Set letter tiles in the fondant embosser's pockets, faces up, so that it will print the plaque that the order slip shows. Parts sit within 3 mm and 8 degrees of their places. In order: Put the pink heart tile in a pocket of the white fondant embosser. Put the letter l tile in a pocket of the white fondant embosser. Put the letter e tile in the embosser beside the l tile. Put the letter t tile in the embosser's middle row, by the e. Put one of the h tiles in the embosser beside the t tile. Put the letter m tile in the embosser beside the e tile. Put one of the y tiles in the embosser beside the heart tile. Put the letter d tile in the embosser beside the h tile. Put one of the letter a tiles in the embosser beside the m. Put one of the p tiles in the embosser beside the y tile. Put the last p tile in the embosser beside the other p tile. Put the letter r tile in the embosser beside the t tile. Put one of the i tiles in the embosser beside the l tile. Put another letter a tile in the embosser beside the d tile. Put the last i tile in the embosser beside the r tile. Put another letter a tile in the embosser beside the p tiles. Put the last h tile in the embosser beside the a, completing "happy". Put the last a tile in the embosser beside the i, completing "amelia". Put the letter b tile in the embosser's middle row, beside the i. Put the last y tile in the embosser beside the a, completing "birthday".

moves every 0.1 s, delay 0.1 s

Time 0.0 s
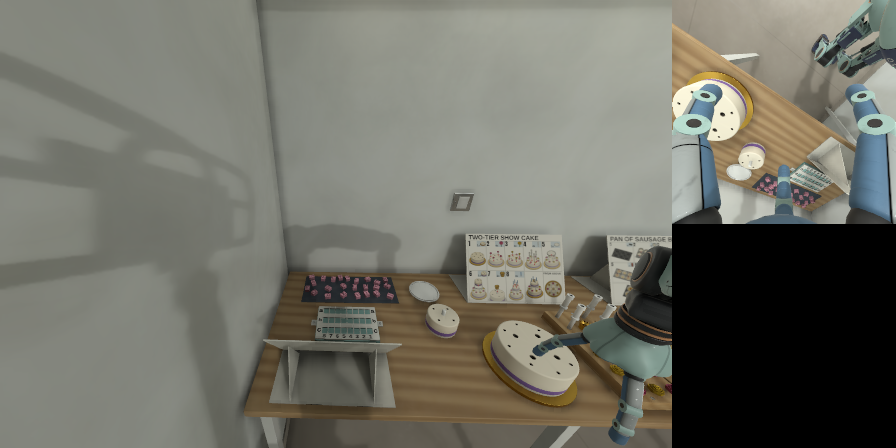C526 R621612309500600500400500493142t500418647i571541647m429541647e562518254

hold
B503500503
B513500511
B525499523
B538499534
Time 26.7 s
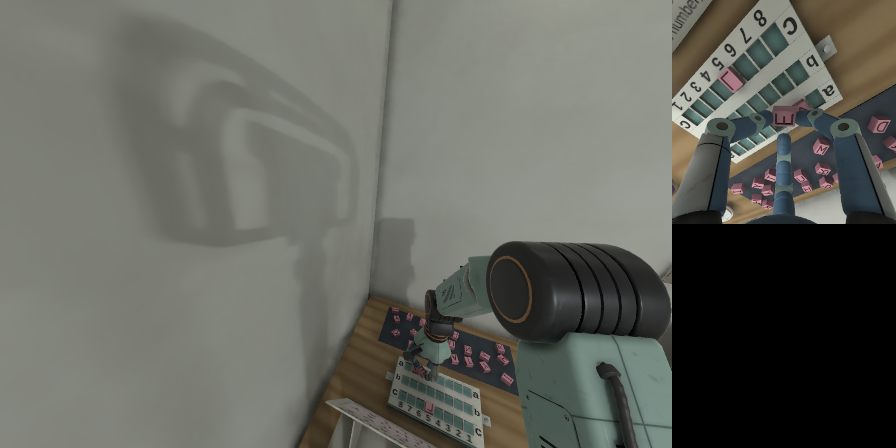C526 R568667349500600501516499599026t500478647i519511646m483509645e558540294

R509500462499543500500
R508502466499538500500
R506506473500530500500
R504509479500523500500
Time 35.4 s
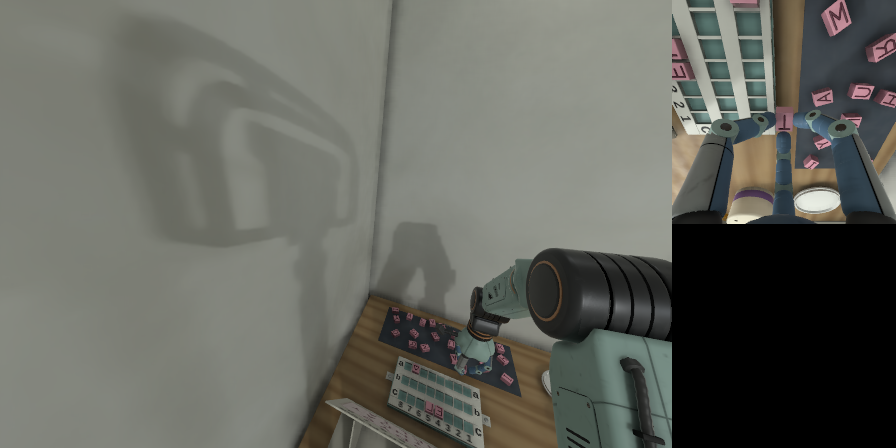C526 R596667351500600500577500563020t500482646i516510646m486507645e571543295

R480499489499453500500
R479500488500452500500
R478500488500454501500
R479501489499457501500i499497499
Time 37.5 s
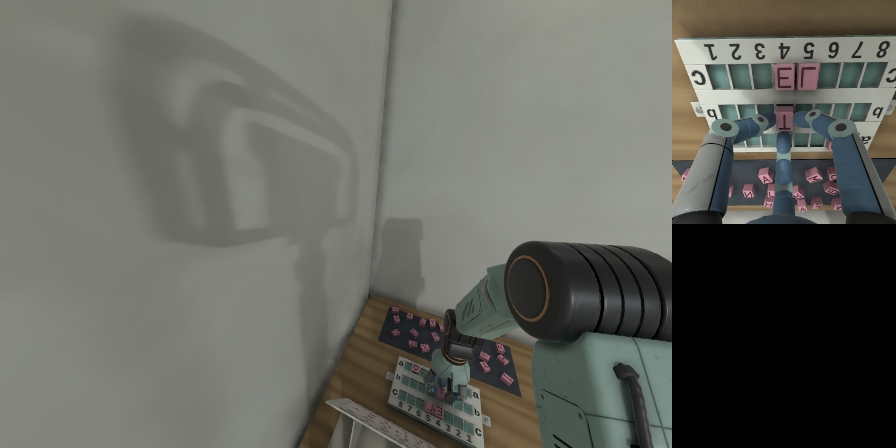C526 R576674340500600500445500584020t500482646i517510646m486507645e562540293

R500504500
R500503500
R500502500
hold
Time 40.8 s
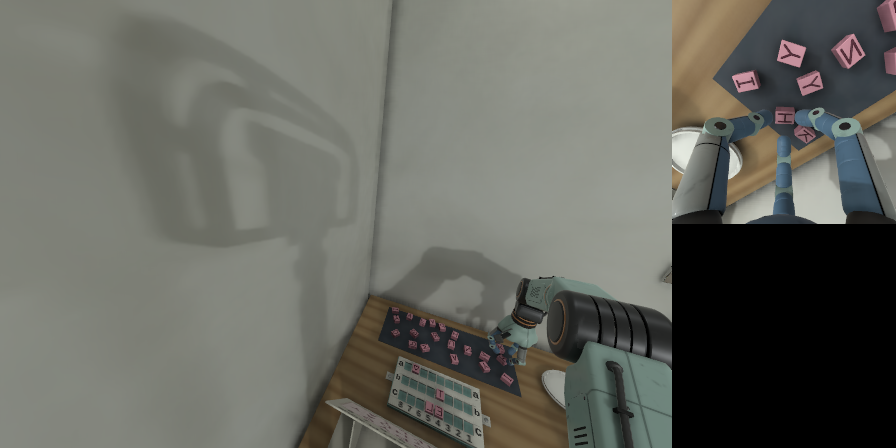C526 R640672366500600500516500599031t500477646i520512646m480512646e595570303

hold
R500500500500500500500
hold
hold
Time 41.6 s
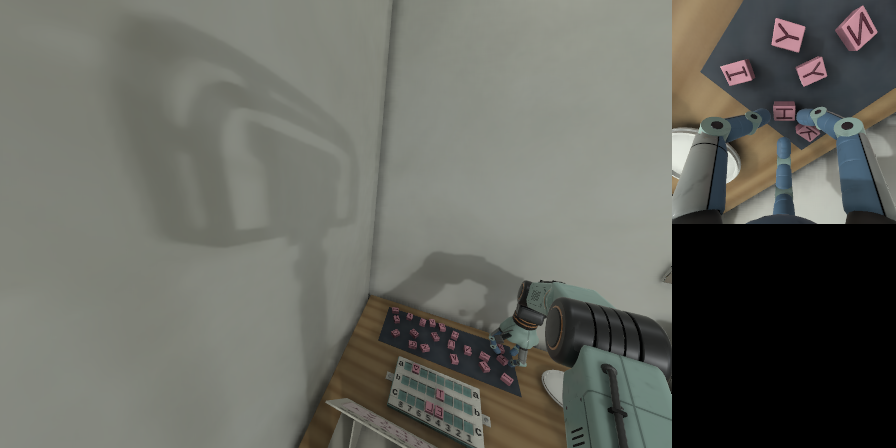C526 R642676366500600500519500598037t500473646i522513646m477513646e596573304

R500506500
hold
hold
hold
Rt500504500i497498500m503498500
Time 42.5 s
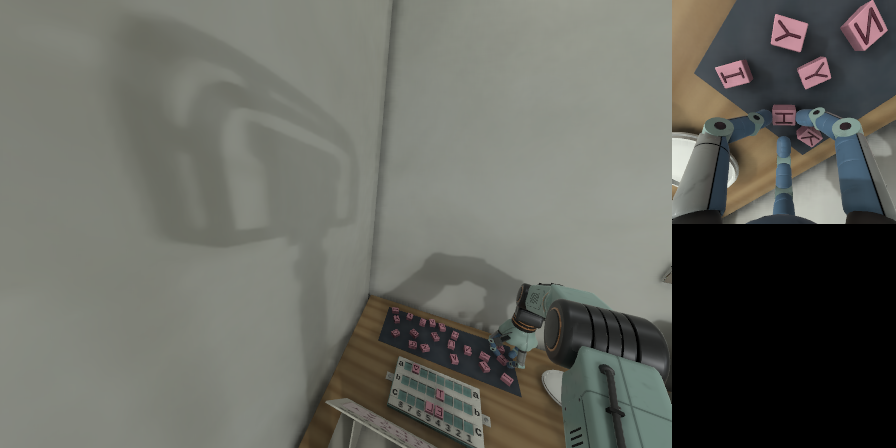C526 R642678366500600500519500598031t500477646i520512646m479512646e597575305

Rt500502499
Rt500503499i497498499m502499499
hold
hold
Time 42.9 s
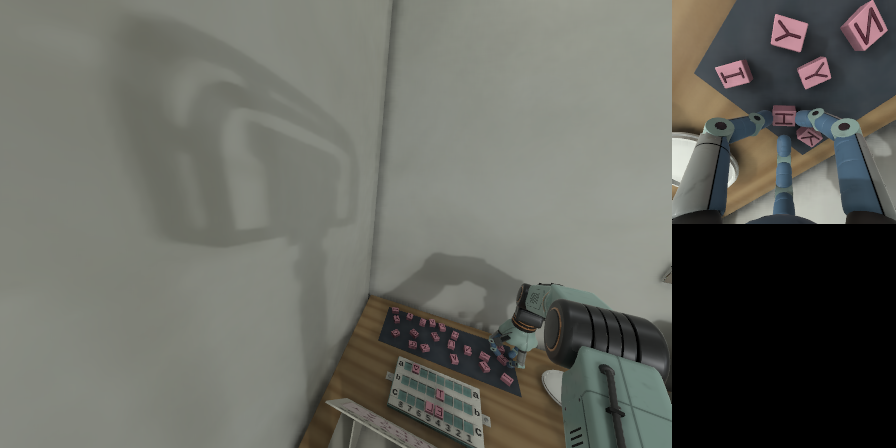C526 R642678366500600500519500598028t500478646i519512646m482511645e597575305

Ri498497499
R500498500
R500495500
R500491500
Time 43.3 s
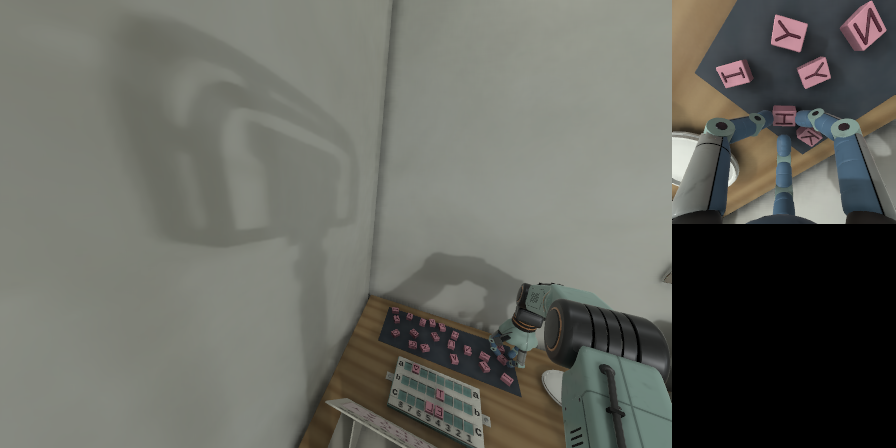C526 R642677366500600500519500598028t500478646i519512646m482510645e597574305

R500486500
R498483500500498500500
R494481499500494500500
R486484496500487500500
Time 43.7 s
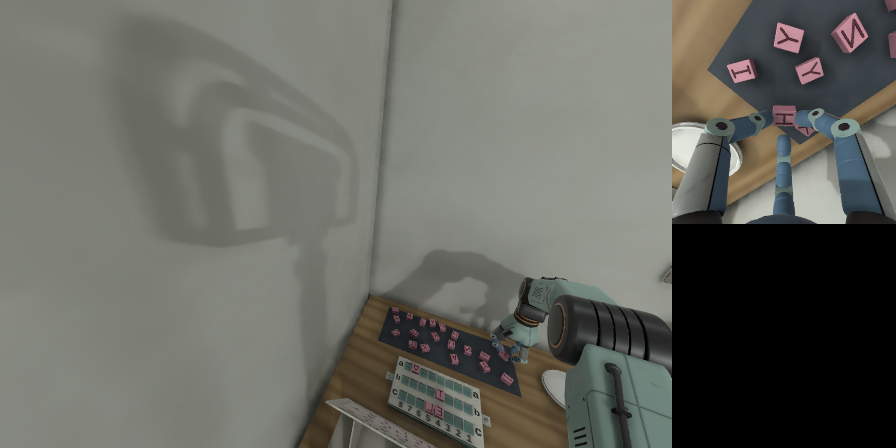C526 R641671366500600500516500599028t500478646i519512646m482510645e596571304

R477488494500479500500
R466494492500469500500
R457497489499461500500
R450499486499455500500
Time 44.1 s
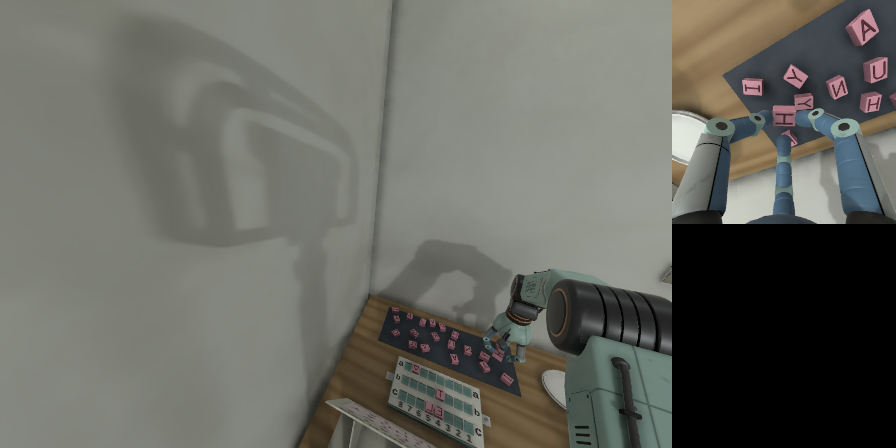C526 R630667363500600501479500598028t500478646i519512646m482510645e590562302

R447499485499453501500
R447499484500452501500
R445500483500451501500
R446500482499452500500
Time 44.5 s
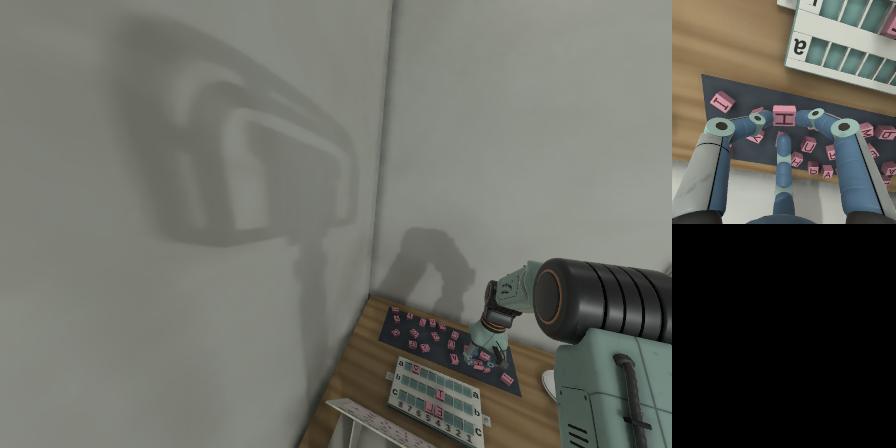C526 R607667357500600501420500560028t500478646i519512646m482510645e578550298

R447500482499453500500
R446500480499452501500
R448501480500453501500
R454503481500458501500
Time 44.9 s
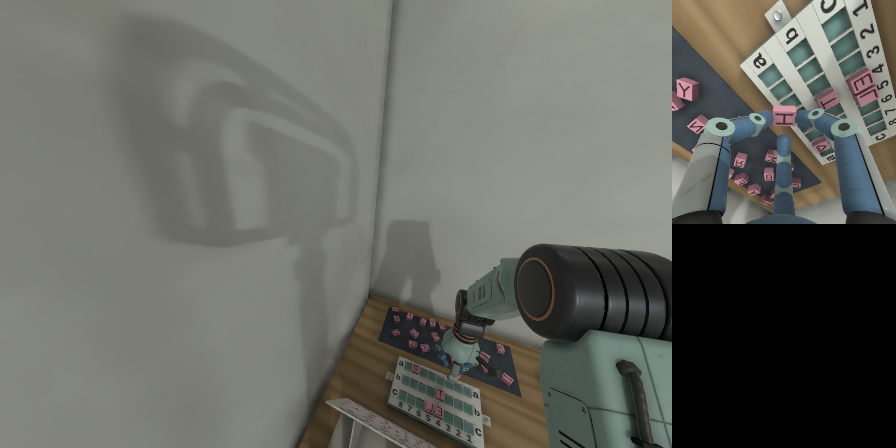C526 R584667349500600500400500494028t500478646i519512646m482510645e566541294

R462507484499465500500
R472509489499474500500
R482508493500483501500
R491505496500491501500
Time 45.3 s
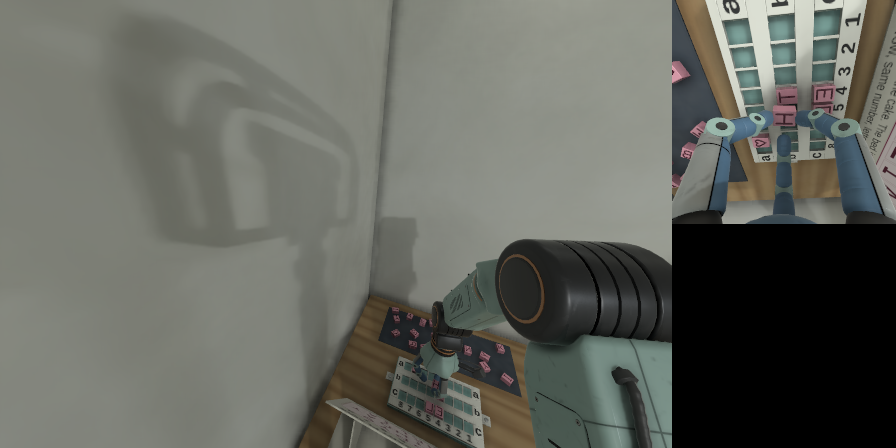C526 R569670343500600500414500448028t500478646i519512646m482510645e559538292

R497502498
hold
hold
hold
R500503501500499500500
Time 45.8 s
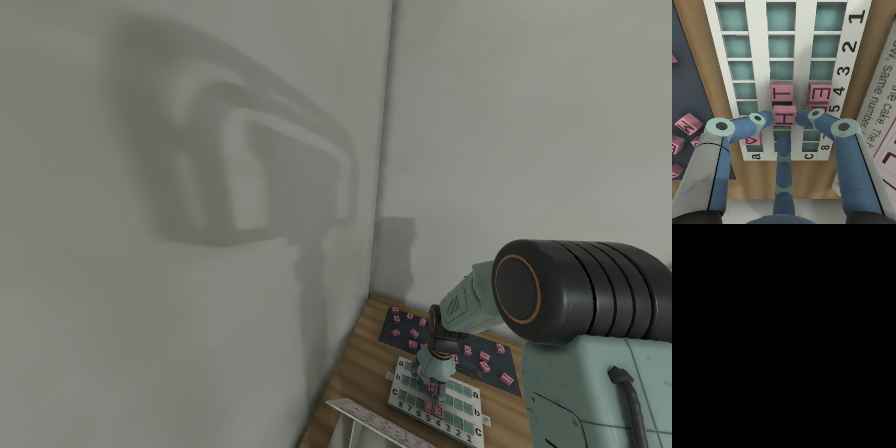C526 R567671342500600500417500444028t500478646i519512646m482510645e558538292

R500506502500497500500
R500506502
R500506501
R500506501
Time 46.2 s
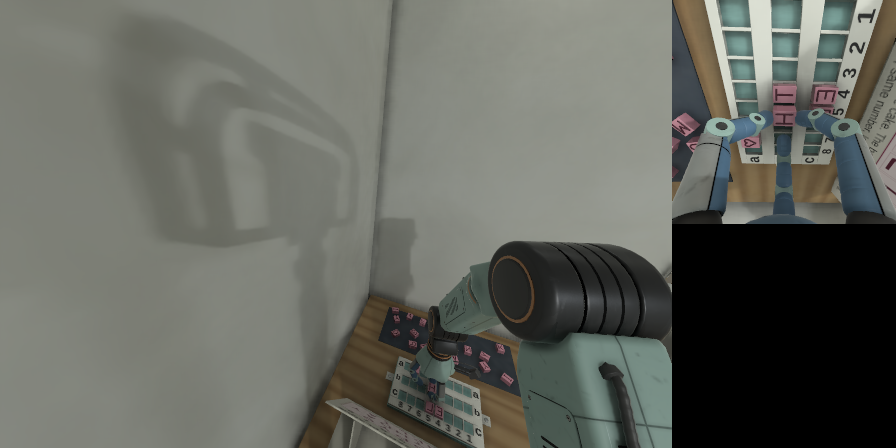C526 R567673343500600500418500442028t500478646i519512646m482510645e558540294

R500505500
R500504500
R500503500
R500502500
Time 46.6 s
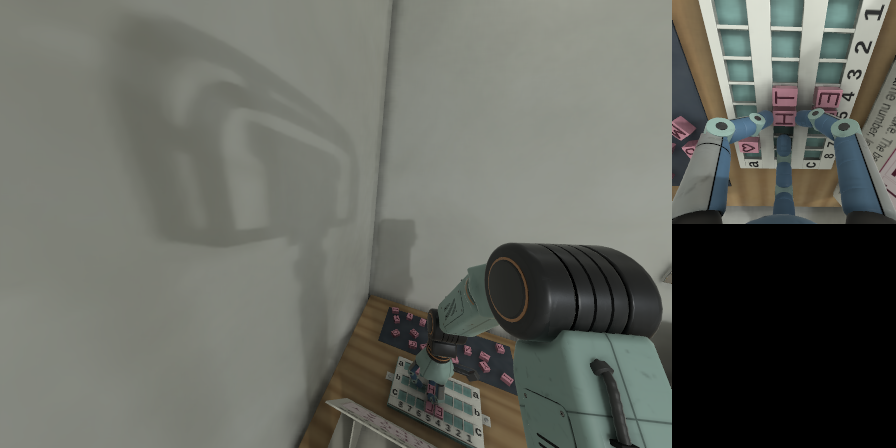C526 R567675343500600500418500442028t500478646i519512646m482510645e558541295

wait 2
Rt500501500i499498499
Rt500501500i500500501
Rt500498500i502501500m498501500
Rt500496500i503502500
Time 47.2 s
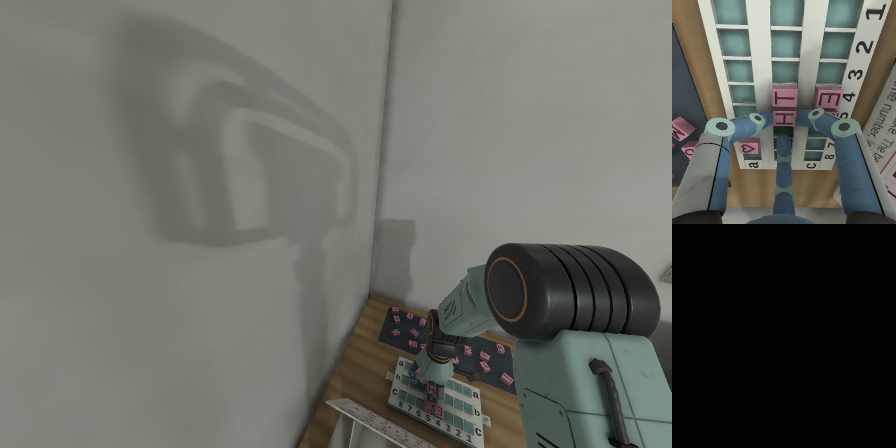C526 R567675343500600500418500442028t500478646i519512646m482510645e558541295

Rm498501500
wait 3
Rt500499500i501501500
R500499500i502501500
R500498500
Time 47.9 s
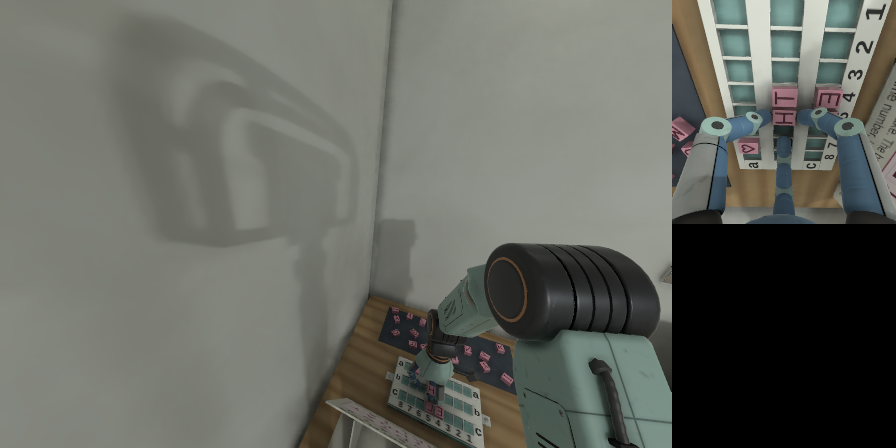C526 R567675343500600500418500442034t500474646i522514646m480511645e558541295

R500495500i501500500m499501500
R500492500m498501501
R500488500t500499500m497502501
R503488506499504500500
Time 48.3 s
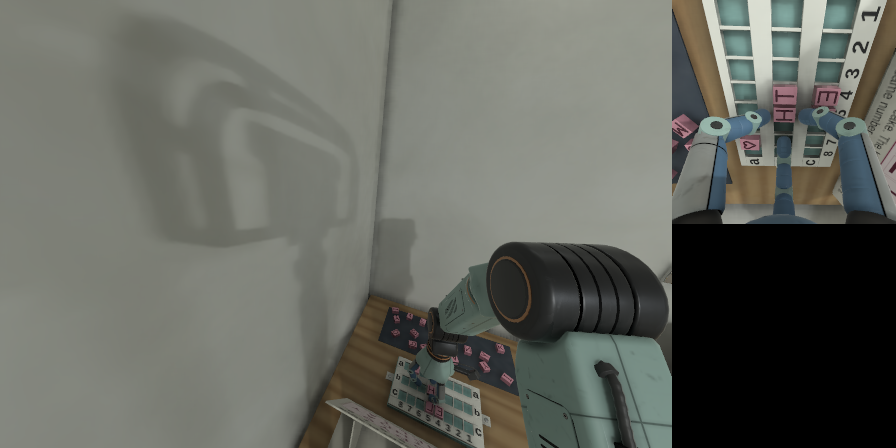C526 R567673343500600500418500442036t500474646i523514646m479512645e558540294

R508489516499511500500m498501501
R515493530500521500500
R522496545500531500500
R526501553500538500500
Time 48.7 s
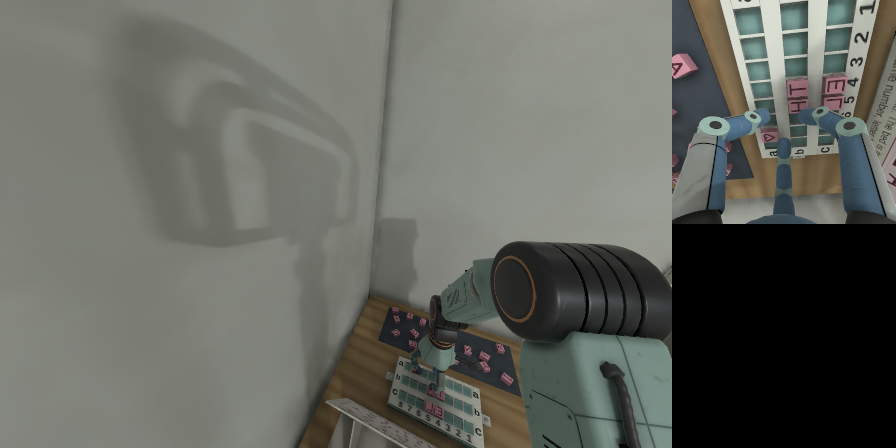C526 R571669350500600499410499457038t500473646i523514646m477513646e559541295

R527506555501540499500
R525510548501535499500
R519513536501526500500
R512511521501516500500
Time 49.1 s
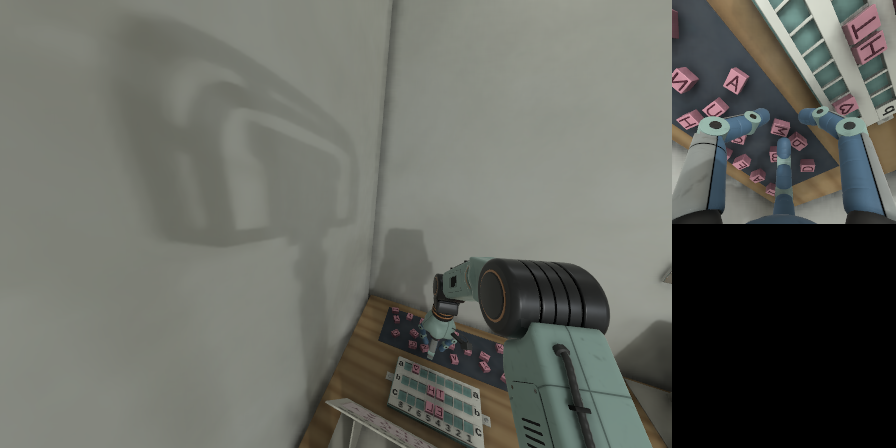C526 R582671372500600499401500511038t500473646i523514646m476513647e565555306

R505505509
hold
hold
hold
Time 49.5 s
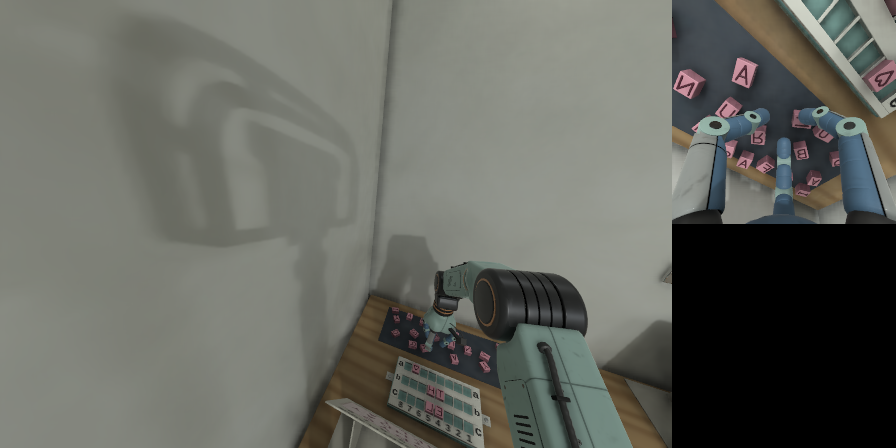C526 R585673377500600500403500525038t500473646i523514646m476513647e567561309

R500493500
R500485500
R500479499
R500477500
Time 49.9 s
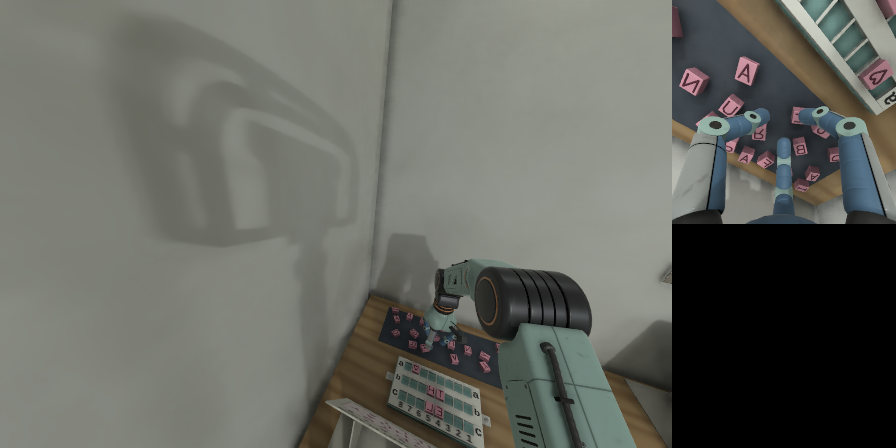C526 R585670377500600500403500524038t500473646i523514646m476513647e567559308

R500479500
R500484500
R500492500
hold
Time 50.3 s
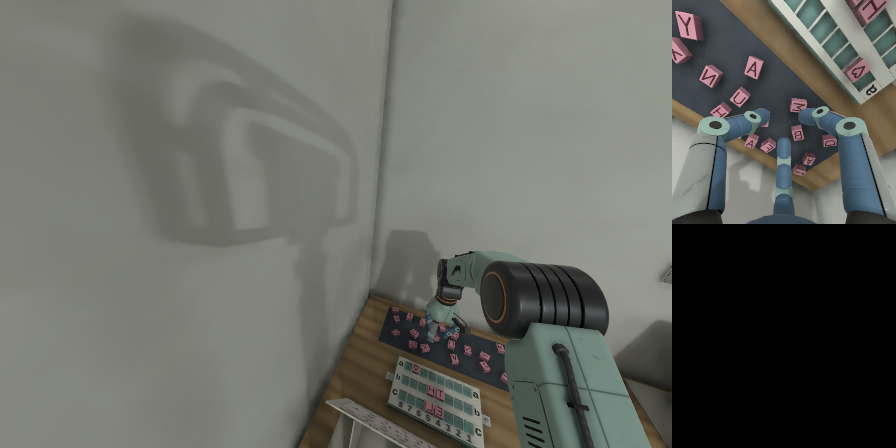C526 R585661377500600500403500524038t500473646i523514646m476513647e566555305

hold
hold
R493507501506503501500
R487516502512506503500
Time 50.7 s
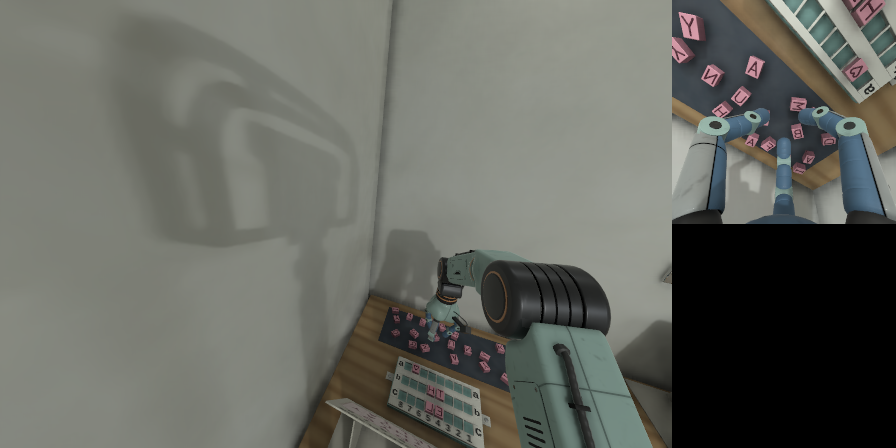C526 R585661377500600501403499525038t500473646i523514646m476513647e566555305

R485525501515507504500
R486530501514507503500
R492521500509505502500
R497508500
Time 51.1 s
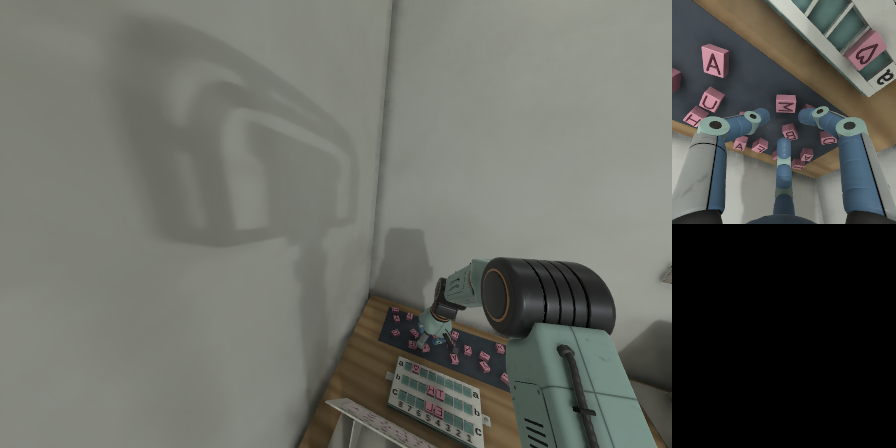C526 R578672379496598521406490533038t500473646i523514646m476513647e565552304

R500500500501500500500
hold
R500501500
R500505500500501500500
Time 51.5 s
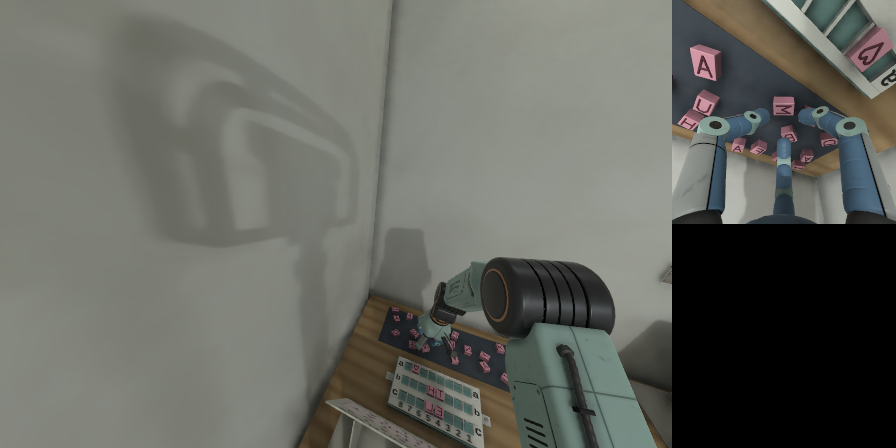C526 R578673379496597522406489534038t500473646i523514646m476513647e565552304

R501508500
R501510500500501500500
R501510500500501500500
R500506500
